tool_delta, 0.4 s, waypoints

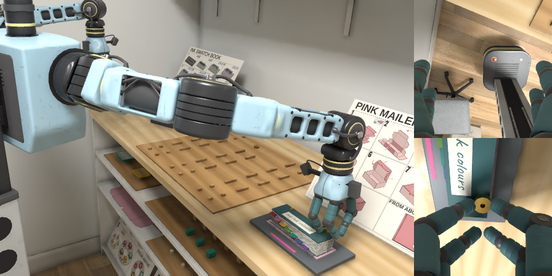R 284 472 705, 4 100 -6, 80 1 59, 14, tips 18 -15 131, 19 15 131, -19 8 129, -19 -10 129. L -363 301 1320, 0 100 0, 79 0 -62, 112, tips 19 66 131, 19 -66 131, -19 -66 131, -19 66 131. Base. Camera 538, 1 36 93, 100 -4 0

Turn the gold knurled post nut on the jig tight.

R509484499510500623486t500509497i500488496m500494497r500505498 L500500500500500500500 B500500500
